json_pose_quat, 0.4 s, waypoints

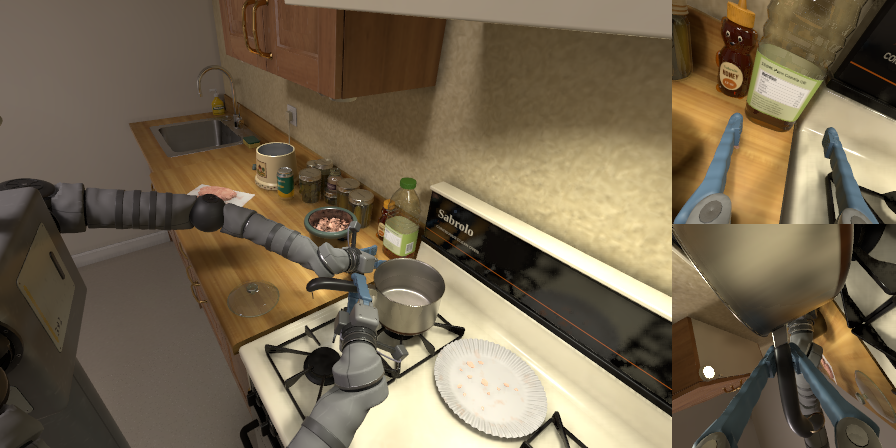R 660 -107 151, 45 89 -6, -29 8 -95, 10. L 869 63 38, 92 17 -36, 26 -94 22, 124. Camera 355 -624 704, 36 75 -55, 91 -42 2
{"right": {"position": [0.660, -0.107, 0.151], "rotation": [0.681, -0.677, 0.272, -0.056], "gripper": 0.010}, "left": {"position": [0.869, 0.063, 0.038], "rotation": [0.014, 0.806, 0.171, 0.567], "gripper": 0.124}}

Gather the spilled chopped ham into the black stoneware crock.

{"right": {"position": [0.660, -0.107, 0.153], "rotation": [0.682, -0.678, 0.267, -0.061], "gripper": 0.000}, "left": {"position": [0.863, 0.081, 0.044], "rotation": [-0.024, 0.794, 0.162, 0.585]}}
